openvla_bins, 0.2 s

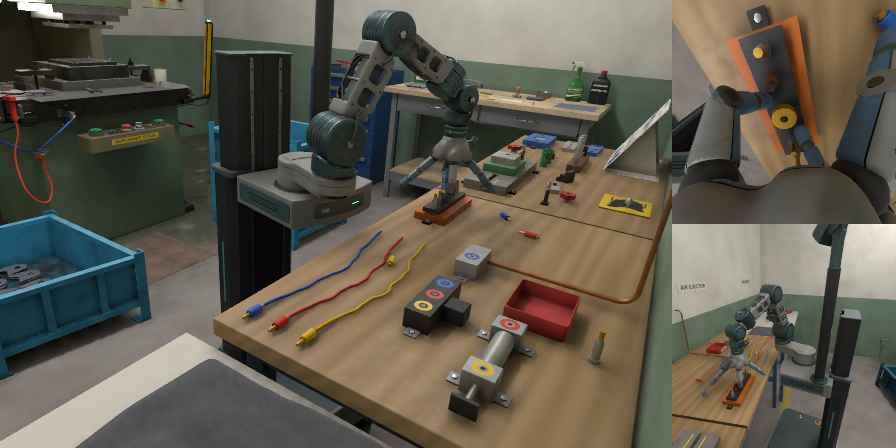R 314 -94 1365, -5 92 39, -9 38 -92, 50, tips 0 -35 158, 124 0 138, 0 35 158, -124 0 138. Base. Camera 492, 5 -92 -39

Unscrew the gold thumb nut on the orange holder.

128 128 128 128 128 128 67 128 132 128 128 128 128 128 124 128 128 128 128 128 128 128
